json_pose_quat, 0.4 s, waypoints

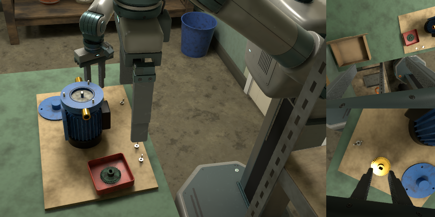R 650 -185 905, 0 0 -100, 91 41 0, 40. L 621 451 1374, 0 0 -100, 0 -100 0, 128. Camera 698 886 1761, -21 -72 -66, -97 20 9
{"right": {"position": [0.650, -0.185, 0.905], "rotation": [0.000, -0.542, -0.841, 0.000], "gripper": 0.040}, "left": {"position": [0.621, 0.451, 1.374], "rotation": [0.000, -1.000, 0.001, 0.001], "gripper": 0.128}}

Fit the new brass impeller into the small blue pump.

{"right": {"position": [0.650, -0.184, 0.856], "rotation": [-0.001, -0.541, -0.841, -0.001]}, "left": {"position": [0.620, 0.451, 1.374], "rotation": [0.000, -1.000, 0.001, 0.000]}}
